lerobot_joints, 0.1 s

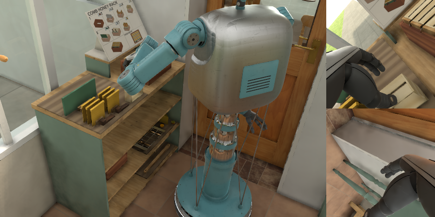R joints 31 13 -122 45 -110 76 -68, 60 -292 609, -85 -6 -52, 23 -93 -27, 96, tips 15 -12 123, 21 106 124, 4 106 125. L joints 4 53 -16 132 16 -93 72, 388 355 954, 1 0 -100, -82 -57 -1, 55, tips 15 -12 125, 24 -81 126, 7 -82 126. Torso joints 386. Base. Camera -1067 863 1822, 74 -35 -58, -41 -91 3
{"right_j1.pos": 30.9, "right_j2.pos": 13.3, "right_j3.pos": -121.5, "right_j4.pos": 45.4, "right_j5.pos": -110.2, "right_j6.pos": 76.0, "right_j7.pos": -67.9, "right_grip.pos": 100, "right_thumb_x.pos": 15.0, "right_thumb_y.pos": -12.0, "right_thumb_z.pos": 123.1, "right_index_x.pos": 21.2, "right_index_y.pos": 105.7, "right_index_z.pos": 124.2, "right_middle_x.pos": 4.1, "right_middle_y.pos": 106.3, "right_middle_z.pos": 125.3, "left_j1.pos": 4.5, "left_j2.pos": 53.4, "left_j3.pos": -16.4, "left_j4.pos": 132.0, "left_j5.pos": 16.0, "left_j6.pos": -93.2, "left_j7.pos": 72.0, "left_grip.pos": 57, "left_thumb_x.pos": 15.4, "left_thumb_y.pos": -11.8, "left_thumb_z.pos": 124.5, "left_index_x.pos": 23.5, "left_index_y.pos": -81.3, "left_index_z.pos": 125.6, "left_middle_x.pos": 6.8, "left_middle_y.pos": -82.0, "left_middle_z.pos": 125.7, "t1.pos": 385.9, "forward.pos": 0.0, "left.pos": 0.0, "turn_left.pos": 0.0}

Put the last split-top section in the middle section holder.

{"right_j1.pos": 30.9, "right_j2.pos": 13.3, "right_j3.pos": -121.5, "right_j4.pos": 45.4, "right_j5.pos": -110.2, "right_j6.pos": 76.0, "right_j7.pos": -68.0, "right_grip.pos": 100, "right_thumb_x.pos": 15.0, "right_thumb_y.pos": -12.0, "right_thumb_z.pos": 123.1, "right_index_x.pos": 21.2, "right_index_y.pos": 105.6, "right_index_z.pos": 124.3, "right_middle_x.pos": 4.0, "right_middle_y.pos": 106.3, "right_middle_z.pos": 125.3, "left_j1.pos": -2.1, "left_j2.pos": 56.6, "left_j3.pos": -12.5, "left_j4.pos": 134.2, "left_j5.pos": 17.0, "left_j6.pos": -90.6, "left_j7.pos": 73.8, "left_grip.pos": 57, "left_thumb_x.pos": 15.4, "left_thumb_y.pos": -11.6, "left_thumb_z.pos": 124.5, "left_index_x.pos": 23.5, "left_index_y.pos": -81.3, "left_index_z.pos": 125.6, "left_middle_x.pos": 6.7, "left_middle_y.pos": -81.6, "left_middle_z.pos": 125.7, "t1.pos": 385.9, "forward.pos": -0.1, "left.pos": 0.0, "turn_left.pos": 0.0}
